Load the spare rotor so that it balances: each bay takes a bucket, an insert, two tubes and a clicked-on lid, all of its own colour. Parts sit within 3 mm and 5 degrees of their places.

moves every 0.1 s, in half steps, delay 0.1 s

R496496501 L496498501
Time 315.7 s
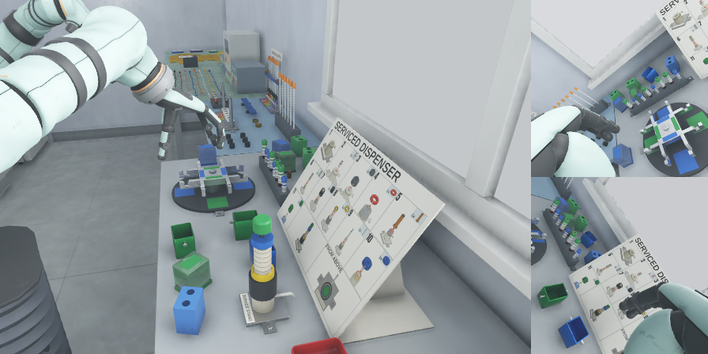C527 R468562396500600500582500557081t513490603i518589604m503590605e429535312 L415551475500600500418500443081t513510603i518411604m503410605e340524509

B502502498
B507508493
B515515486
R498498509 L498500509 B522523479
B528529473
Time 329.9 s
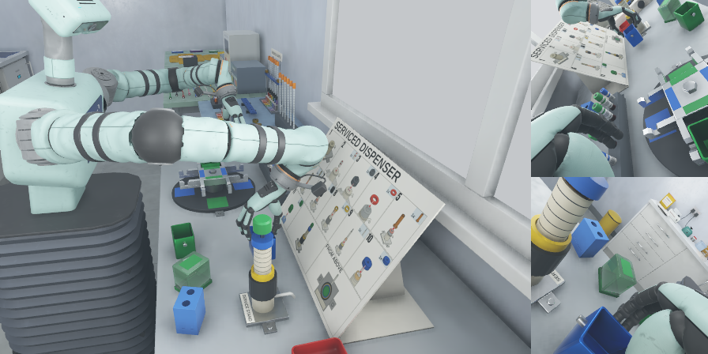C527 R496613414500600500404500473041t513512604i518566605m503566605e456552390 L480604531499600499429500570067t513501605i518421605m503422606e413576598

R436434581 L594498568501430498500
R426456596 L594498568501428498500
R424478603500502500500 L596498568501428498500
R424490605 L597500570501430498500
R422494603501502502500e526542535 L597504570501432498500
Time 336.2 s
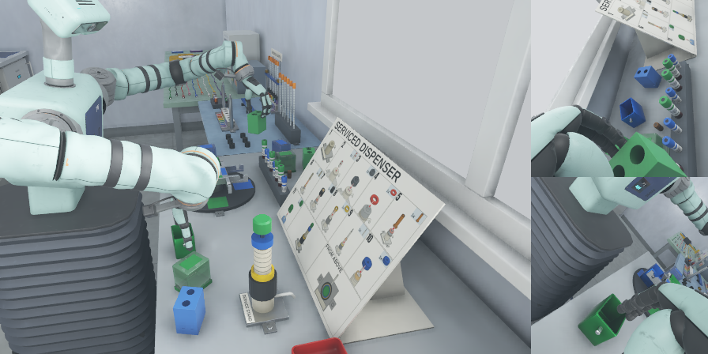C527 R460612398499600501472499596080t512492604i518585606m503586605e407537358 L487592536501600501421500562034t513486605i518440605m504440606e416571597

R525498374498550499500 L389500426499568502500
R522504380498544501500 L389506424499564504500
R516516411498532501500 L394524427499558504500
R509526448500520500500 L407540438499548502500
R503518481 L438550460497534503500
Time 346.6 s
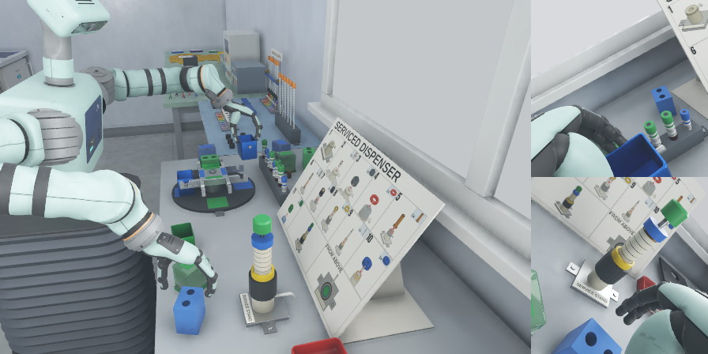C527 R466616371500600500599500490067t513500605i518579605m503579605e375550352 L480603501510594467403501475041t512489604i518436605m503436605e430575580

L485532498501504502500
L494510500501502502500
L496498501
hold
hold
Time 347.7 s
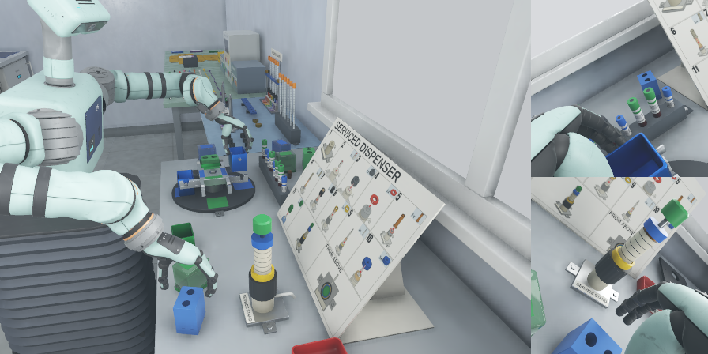C527 R466616371500600500599500490067t513500605i518579605m503579605e375550352 L479607500508594467403500476041t512489604i518436605m503436605e430577580

L507502504499504498500
L505510505
L499520502
L496530501
L496536501
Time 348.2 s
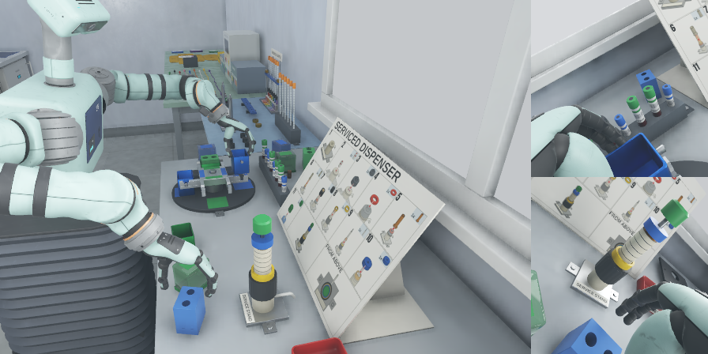C527 R466616371500600500599500490067t513500605i518579605m503579605e375550352 L481611501508594467402500478041t512489604i518436605m503436605e429582581

L498538501
L498536501
L497528503500500500500
L497522503
hold
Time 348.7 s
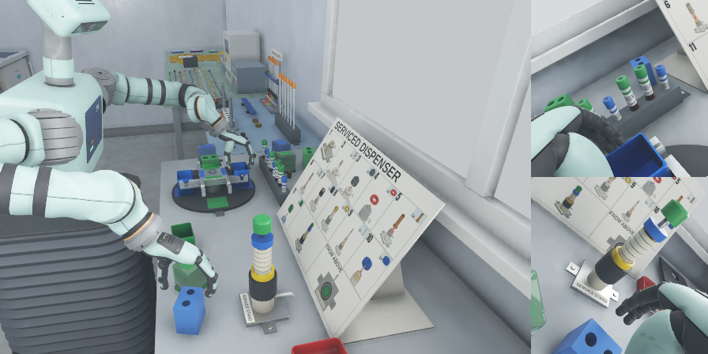C527 R466616371500600500599500490067t513500605i518579605m503579605e375550352 L480621501508594467402500478041t512489604i518436605m503436605e428588580

hold
L498498501
hold
R498500501t500502500i500497500m500497500 Lt501484498i500509499m500505499
R498514501t500508500i500492500m500492500 Lt500495500i500503500m500502500
R498528499t500511500i500488500m500488500 L499496502t500501500i500499500m500499500
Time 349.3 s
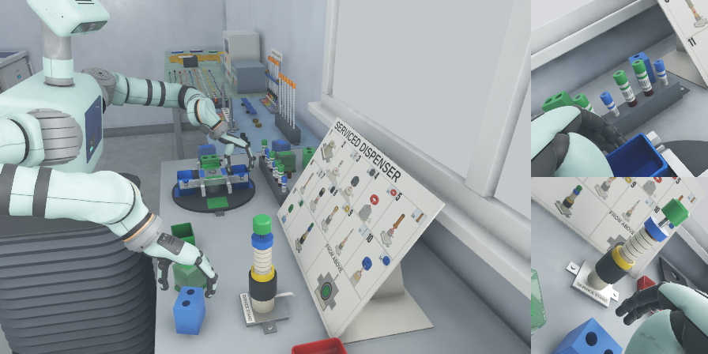C527 R466618371500600500599500490062t513502605i518576605m503576605e376550352 L480622501508594467402500478041t512490604i518436605m503436605e428588580

R498526499t500511500i500488500m500488500 Lt500501500i500499500m500499500
R498516501t500511500i500488500m500488500 L498494501t500501500i500498500m500498500
R499506502t500510500i500489500m500489500 L496492501t500502500i500498500m500497500
Rt500510500i500495500m500495500 L497484503t500505500i500494500m500493500
Rt500501500i500499500m500500499 L499462504502502501500i500493500m500493500
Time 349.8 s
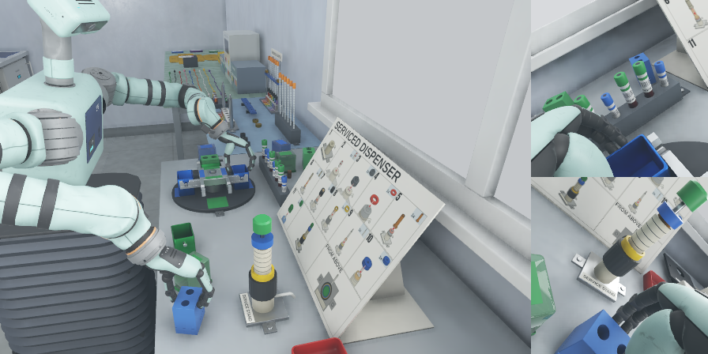C527 R466623371500600500599500490036t513513605i518561606m503561606e378550352 L480621501508594467402500478048t512493604i518432605m503432605e428587580

R498496501t501508499i500496499m500499499 L503442510506506500500t501503500i500494500
R498492501t501514497i499491498m500495498 L515428533513512501500t501500500
R498482501t501515497i499489498 L530426558519518503500
R497458503t501517496i499487497m500491498 L540442582526522504500
R498436509500498500500 L546464597528524503500
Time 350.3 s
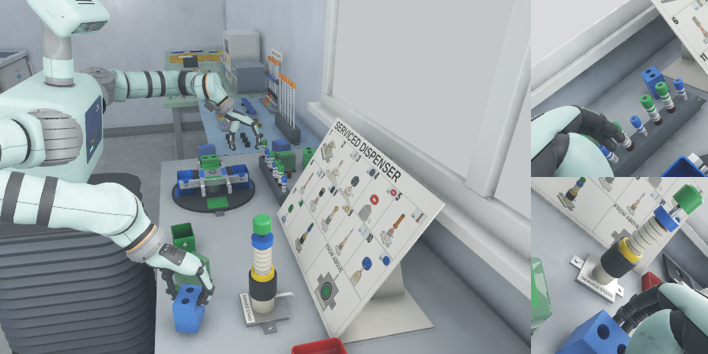C527 R466619371500600501599500490034t513515605i517561605m503561605e376549352 L487605513502598481400500491056t513496604i518427605m503427605e427574585

R503414526500496500500e490496503 L547482601527522501500
R508404547500494500500m501493498e504498499 L546498595525520500500
R520428577500494500500e544494495 L533512572518514499500
R535464600500492500500e585492492 L518522543510508499500
R550486611500492500500e614490495 L508516521506504498500
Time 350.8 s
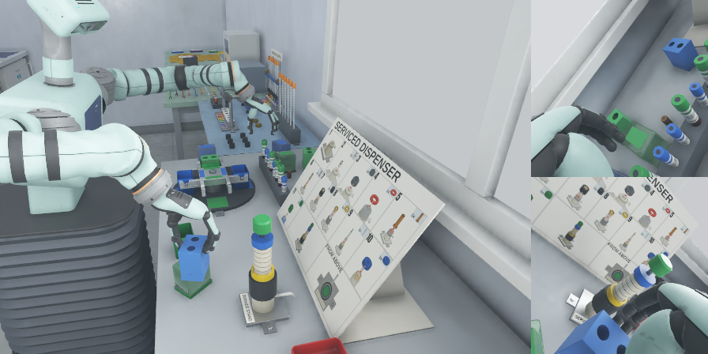C527 R471600387500600500600500495034t513514605i517560605m504560605e383547352 L497606535499600499400500507056t513495604i518427605m503427605e423574590

R559494615499492498500e632490507 L502504506
R561496614499490498500
R559498615502490499500
R553496616502490499500
R544496621499490498500e623496559
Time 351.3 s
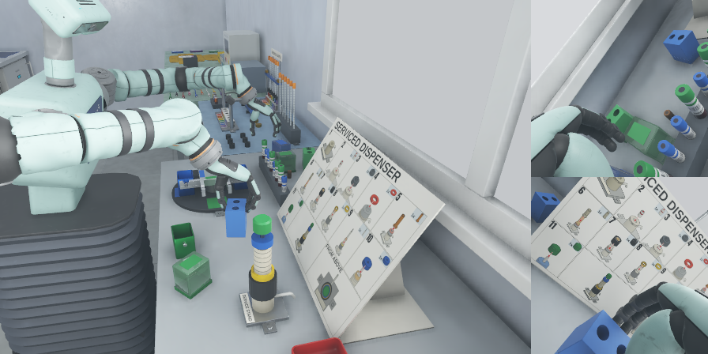C527 R488600418499600500600501504034t513514605i517560605m504560605e420546358 L498607535500600500400500508056t513495604i518427605m503427605e423574590

R529496625499490498500
R513496627501490498500
R494496628501488498500
R477496626502488499500
R465496625500490500500
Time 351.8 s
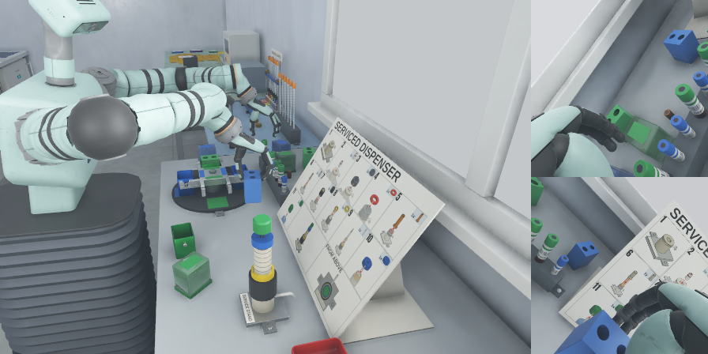C527 R491600453500600500599500514034t513514605i517560605m504560605e446545378 L498607535500600500400500508056t513495604i518427605m503427605e423574590

R458496623500492500500
R455496621502492499500
R458496623502492499500
R468498622502492499500
R478502613502492499500
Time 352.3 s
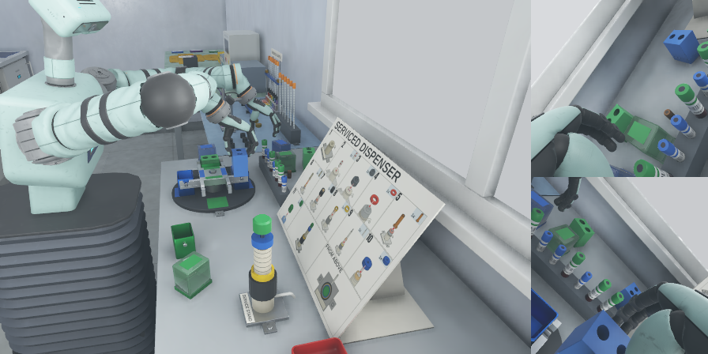C527 R481600487500600500598500521034t513514605i517560605m504560605e460543408 L498607536500600500400500508056t513495604i518427605m503427605e423574590

R487514584
R495522553502496499500 L498496499
R500514523
R501502502
hold
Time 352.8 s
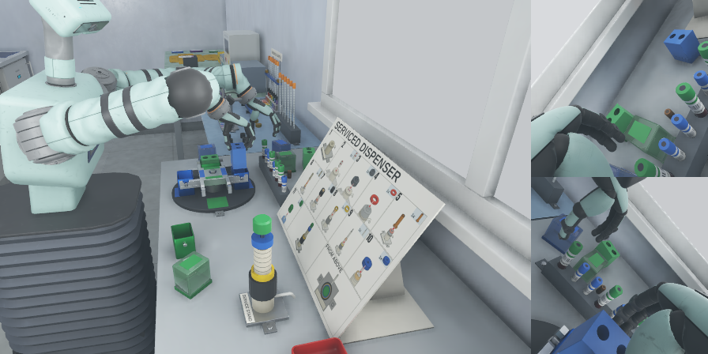C527 R480604501500600500597500524034t513514605i517560605m504560605e462545422 L498607536500600500400500508056t513495604i518427605m503427605e423574590

hold
hold
hold
R499498496t500518497i500489498m500494499
R498498494 L499496496
hold
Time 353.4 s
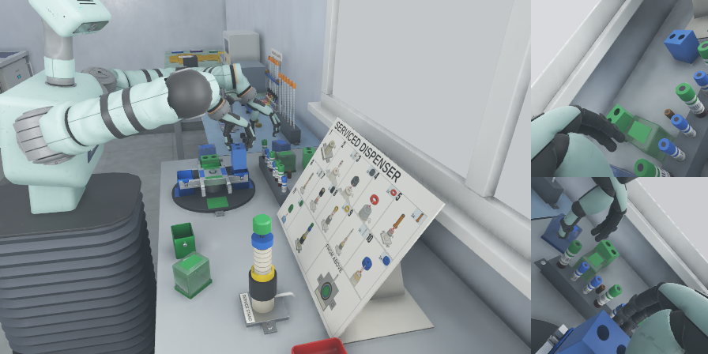C527 R480604500500600500597500524034t512514605i518560606m504561606e463545421 L498607536500600500400500508056t513495604i518427605m503427605e423574590

L497496497
R499496498
hold
R499498498499502498500
R500500500
R502504499498502499500
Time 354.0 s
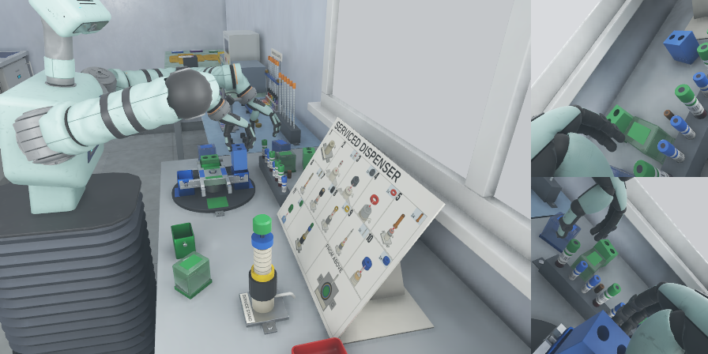C527 R480605500501600500597499523034t512514605i518560606m504561606e463545421 L498607535500600500400500508056t513495604i518427605m503427605e423574590

R499510498
R498520499500502500500
R498530499
R499536498
R498540499
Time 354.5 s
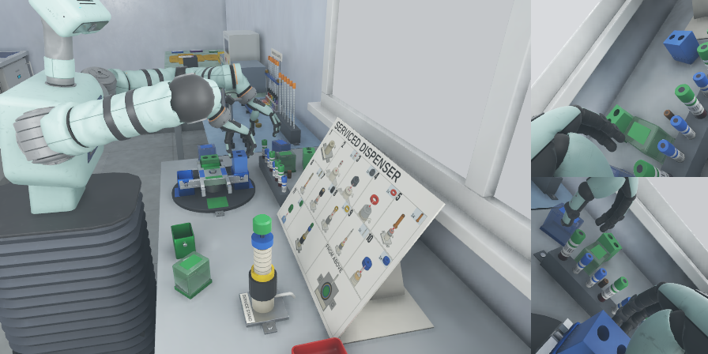C527 R481612500501600499598500522034t512514605i518560606m504561606e464549423 L498607535500600500400500508056t513495604i518427605m503427605e423574590

R498538499
R498528499
R498516499
R498504499t502518496
hold
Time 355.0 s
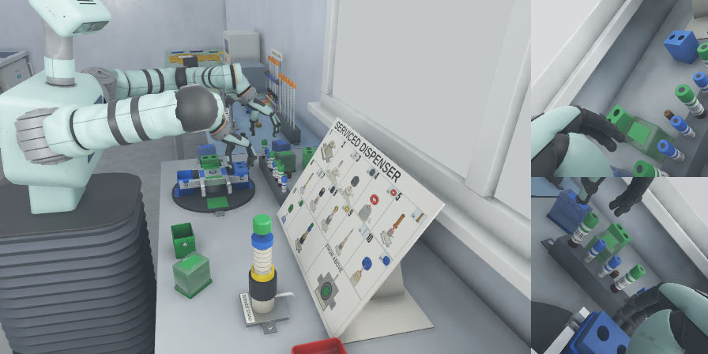C527 R480619500501600499598499522034t512514605i518560606m504561606e465553424 L498606535500600500400500508056t513495604i518427605m503427605e423574590

hold
Rt502514498i500491498m500494499 L499518498t500497500i500502500m500502500
Rt500505499i500496499m500498499 L499534498t500492500i500508500m500508500
R498496499t500499500i500501500m500501500 L499530498t500488500i500512500m500512500
L498518499t500488500i500512500m500512500
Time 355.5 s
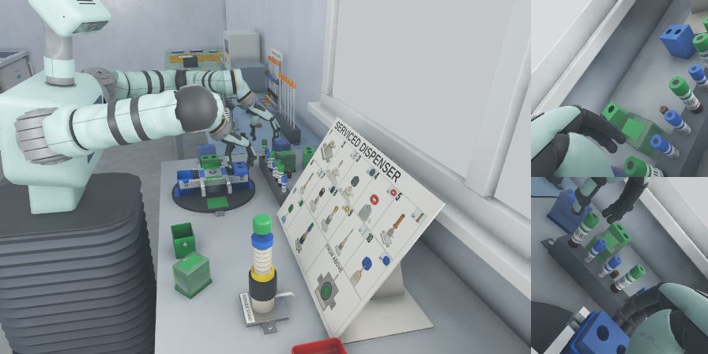C527 R480619500501600499598499522036t512513605i518561606m504561605e464553424 L498612535500600500400500508043t513489605i518433605m503433605e422577590

R498492499t500499500i500502500m500502500 Lt500489500i500512500m500512500
R499484498t500498500i500503500m500503500 L498498499t500490500i500512500m500512500
R501458498t500496500i500506500m500506500 Lt500490500i500512500m500512500
R507430496500502500500t500491500i500511500m500510500 Lt500490500i500506500m500505500
R532410487500508500500t500487500i500515500m500514500 Lt500496500i500505500m500504500
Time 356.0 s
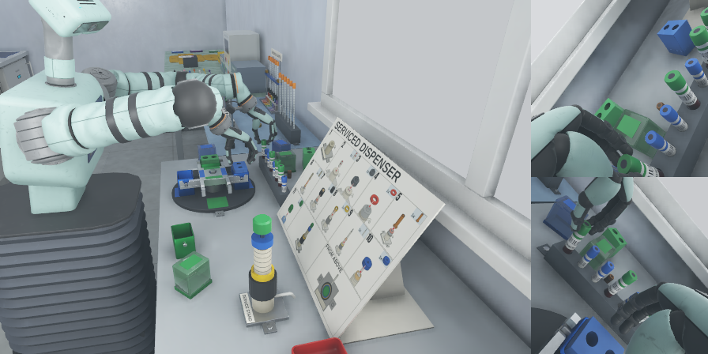C527 R481611500501600499598500521047t512508605i518568606m504568606e463548422 L498613535500600500400500508013t513475605i518449606m503450605e422578590

R560404478500510500500t500484500i500517500m500517500 Lt500499499i500503499m501501500
R589424468500512500500m500514499 Lt501494497i499507497m501503498
R610452463502514499500i500507499 Lt501488496i499510496m501504498
R620476460502514499500 L499492498t501487496
R621494458499514498500m500501500 L499482498t501487496m500504499
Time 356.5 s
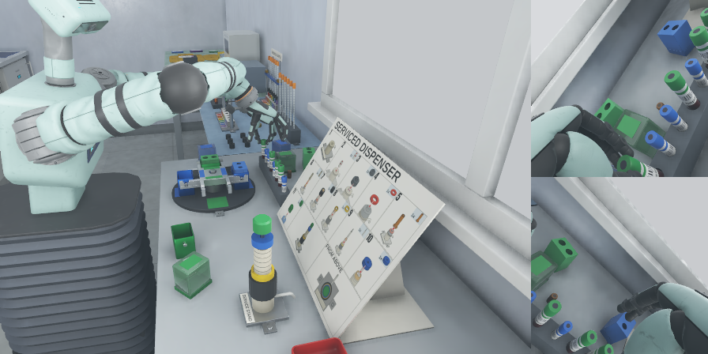C527 R507594492500600500600500510079t512493604i518584606m503586605e461543417 L498613535500600500400500508011t513475604i518451605m504451605e422578590

R619514458499516498500 L498462499
R614534462499514498500e515554527 L495442497500502500500t502487496i499509497
R597564466499512498500 L486422495500512500500
R573586472501512498500 L474410488500526500500
R540584485501508496500 L446422475500546500500
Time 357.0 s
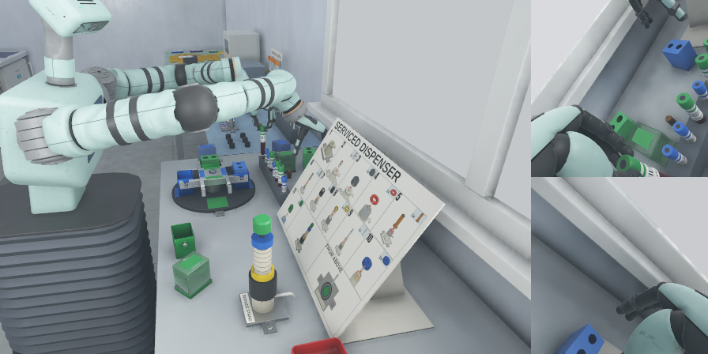C527 R535607482499600500600501497079t512493604i518583606m503586605e465556424 L496597534500600500402500517011t513474604i518450605m504451605e422569591

R513566495499504496500 L419446461500564500500
R499536498499502498500 L408470458501572502500
L408486458499572502500e483522515
R498502499 L408492458499572502500e490528509
L408498458499572502500
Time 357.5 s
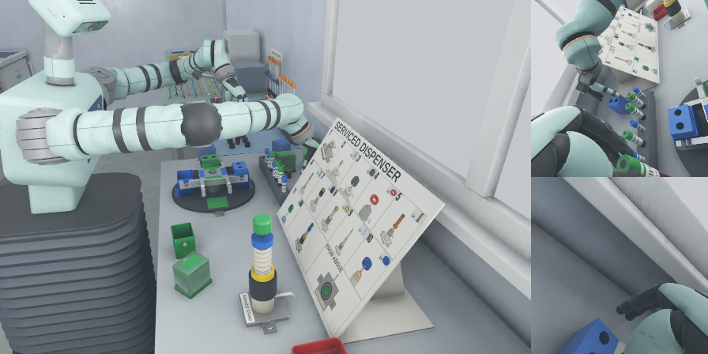C527 R537616481500600500600500495079t512493604i518583606m503586605e466561425 L472589524501600500432500573011t513474604i518450605m504451605e416570596

R498498499 L407502454499570502500
L407504454501564502500
L427514465501548502500
L455522479499530502500
R498498499 L479516489499514502500
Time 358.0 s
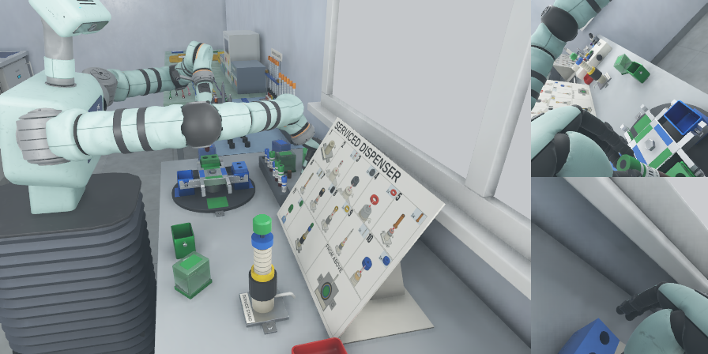C527 R537616481500600500600500495079t512493604i518583606m503586605e466561425 L452592514500600500475500597011t513474604i518450605m504451605e416575596

hold
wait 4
L498498499
R496496499
hold
hold
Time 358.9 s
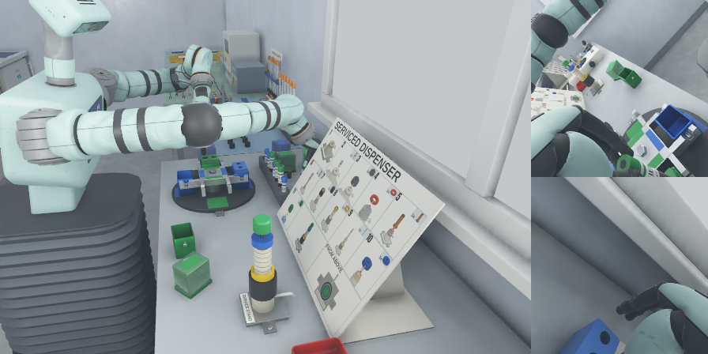C527 R537616482500600500600500495079t512493604i518583606m503586605e466561425 L452593514500600500476500597011t513474604i518450605m504451605e416576596

hold
L499498498499500498500
L502502499499500496500
L502510499
L499518498
L498530499
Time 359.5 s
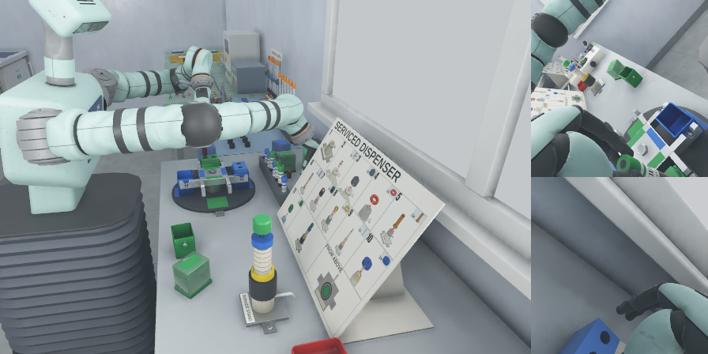C527 R537616482500600500600500495079t512493604i518583606m503586605e466561425 L452595514501600499476501597011t513474604i518450605m504451605e416578596

L498540499
L498546499
L498548499
L498538499
L498524499e495528495
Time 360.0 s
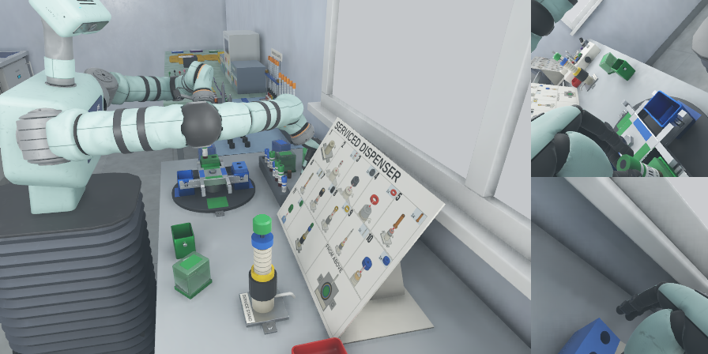C527 R537616482500600500600500495079t512493604i518583606m503586605e466561425 L452608514501600499476501597011t513474604i518450605m504451605e413587596

L498510499
hold
L498498499
hold
R498500499t500504500i500502499m500497500 Lt501491498i500507498
R497516497t500509500i500496499m500491500 Lt500497499i500502499m500501499
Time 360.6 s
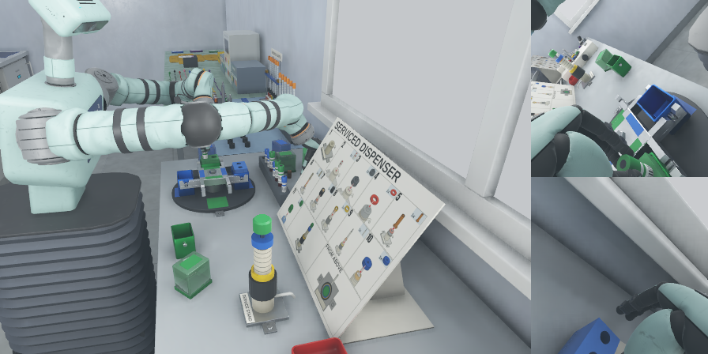C527 R537616482500600500600500495079t512493604i518583606m503586605e466561425 L452610514501600499476501597011t513474604i518450605m504451605e413589596

R499530496t500513500i500493499m500488500 L498494499t500501500i500499500m500499500
R499526496t500512500m500488500 Lt500501500m500498500
R497516497t500512500i500492499m500488500 L498494499t500502500i500498500m500498500
Rt500506500i500489500m500489500 L498492499t500502500i500498500m500497500
Rt500501500i500489500m500498500 L498486501500498500500t500506500i500493500m500493500
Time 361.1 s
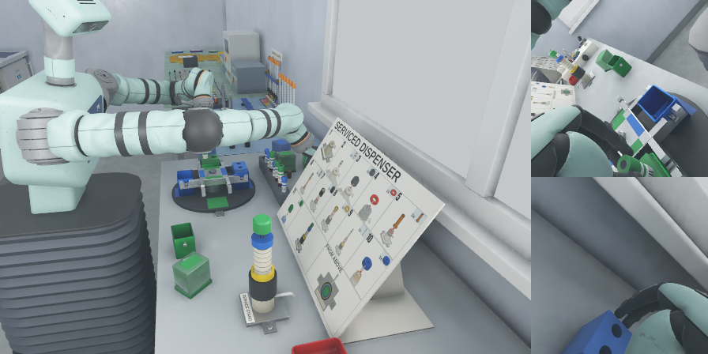C527 R537623481500600500600500495051t513508605i518573605m504571605e466565425 L452610514501600499476501597015t513477604i518448606m504449605e413588596

R498498499t500506500i500499500 L502468508500490500500t500510500i500488500m500487500
Rt501515499i500499500m500499500 L505452517500480500500t500508500
R498492499t501521497i499496499m500497499 L513456542500460500500t500504500
R498482499t501518498i499493500m500495499 L524472566500442500500
R496460501500504500500t501517497i500489499m500491498 L526486576500432500500
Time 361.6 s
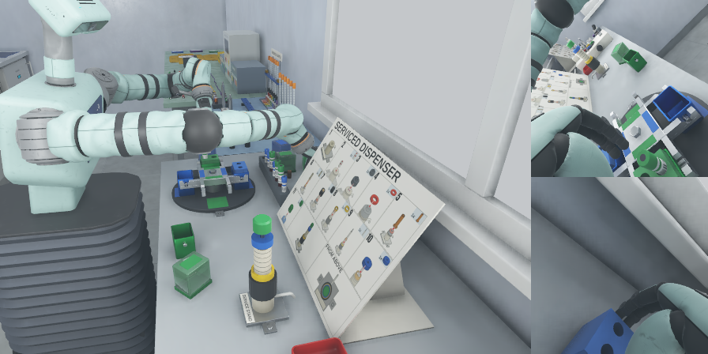C527 R537622481500600500600500495048t513511604i518572605m503572605e466564425 L455601521501600500454501589036t513485604i518436606m504436605e407579602

R494436500500510500500 L524494574500428500500
R485408500500518500500t500516498 L523496571500426500500e461476523
R469388500500526500500 L524496566502426501500e476476512
R441394503500532500500 L524496566502428501500e482476509
R415414506500536500500 L524498568500428500500e485478506
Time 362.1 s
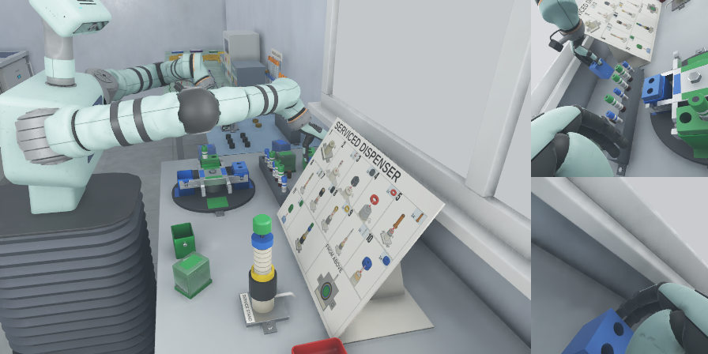C527 R533600482500600500598500479048t513510605i518571605m503571605e463548426 L462600541500600500408500540037t513485604i518436606m504436605e397571609

R390448508500540500500 L526502574500428500500e491486504
R376478508498544501500 L526506574502432499500e500488500
R372492509499546502500 L522516558502446499500
R370496509499548502500e487472528 L515524540502464499500
R368498510499548502500 L507516519502480499500
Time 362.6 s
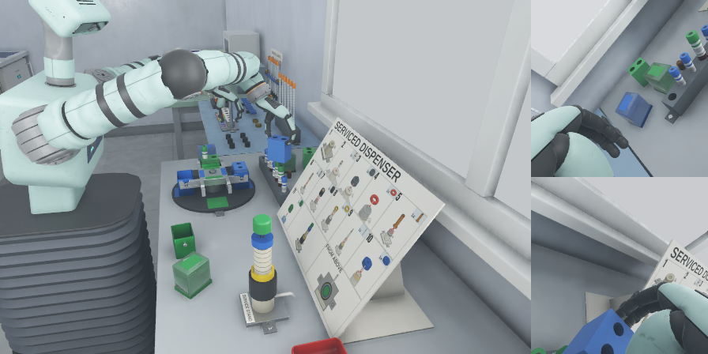C527 R502591485501600500582499443048t512510605i518570605m503570605e459535428 L469603559500600499402500482037t513485604i518436606m504436605e395568609

R370498509501546502500 L501502504
R370498507501546502500
R368498508499546502500 L497498497
R368500510499544502500
R373508511499540502500e494508547
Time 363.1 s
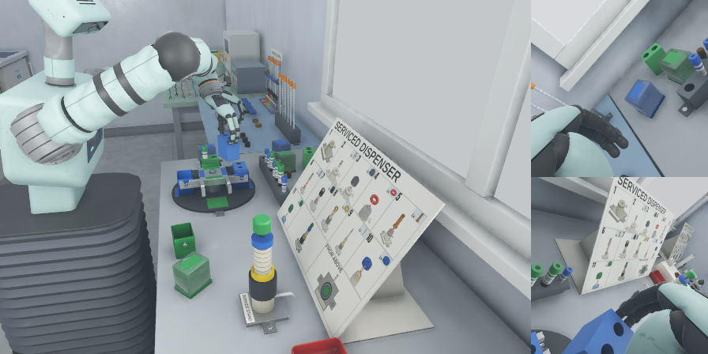C527 R466592488501600500551500414048t512510605i518570605m503570605e455531438 L470605561500600500403500476037t513485604i518436606m504436605e395569609

R380526509499536502500e498520548
R394542507499530502500e504538548
R430550502501522504500e509544535
R465548499501514504500
R485528498501506502500
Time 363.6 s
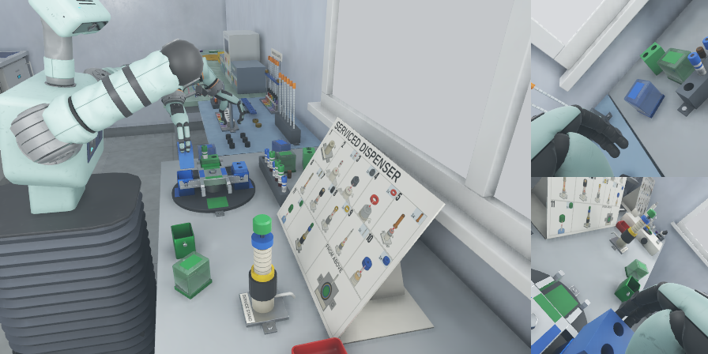C527 R441601490501600500525500403048t512510605i518570605m503570605e456539448 L470605561500600500403500476037t513485604i518436606m504436605e395569609

R495508497
hold
hold
R499500502
R501502504502498499500
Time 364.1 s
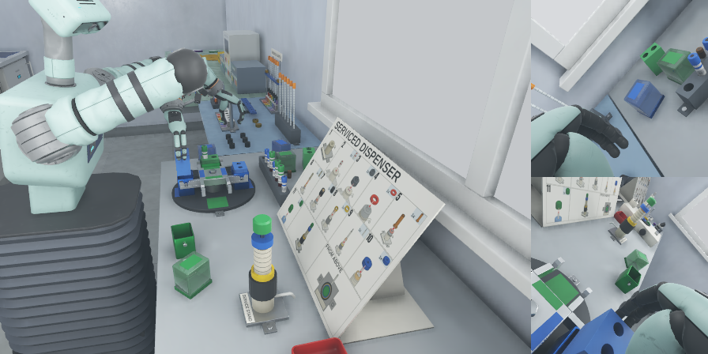C527 R440604490500600500524500403048t512510605i518570605m503570605e457540449 L470605561500600500403500476037t513485604i518436606m504436605e395569609

R501510502
R499518498
R497526497
R497534497
R498540499
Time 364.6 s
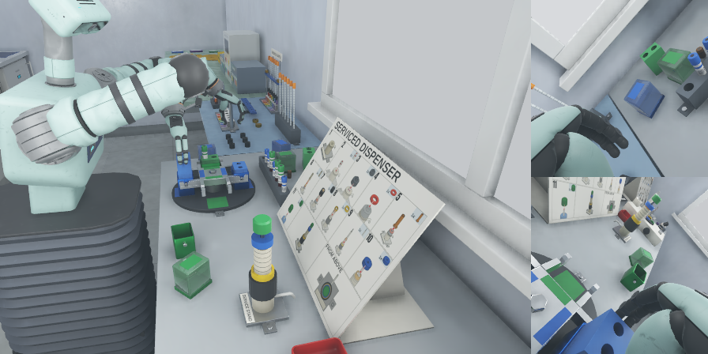C527 R441610491500600500525500403048t512510605i518570605m503570605e458545450 L470605561500600500403500476037t513485604i518436606m504436605e395569609

R499540498
R499532496
R497520497
R498508499
hold
